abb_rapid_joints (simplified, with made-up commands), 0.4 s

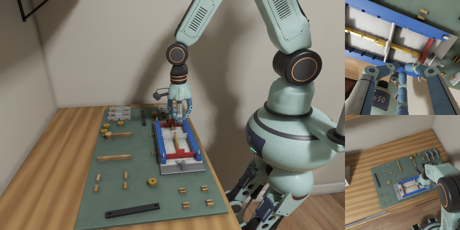R joints 9 22 123 4 33 88, 372 -52 938, -7 4 -100, -19 -98 -2, 13, tips 0 -16 146, 11 8 145, -11 7 145. Torso joints 308. Base. Camera 524 690 1353, -14 -87 -47, -99 15 2
MoveAbsJ [8.8,22.1,123.5,4.2,33.4,88.4], v10, fine, tool0;
g_MoveTo 12.6;
Set_thumb [0.0,-15.8,146.4];
Set_index [11.4,7.8,145.5];
Set_middle [-11.2,7.1,145.2];
Set_torso [308.2];
Set_base [0.0,0.0,0.0];

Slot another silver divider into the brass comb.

MoveAbsJ [20.3,24.3,119.5,-1.7,35.8,108.4], v300, fine, tool0;
g_MoveTo 16.7;
Set_thumb [0.0,-16.0,146.3];
Set_index [13.4,8.1,146.0];
Set_middle [-13.1,8.0,145.7];
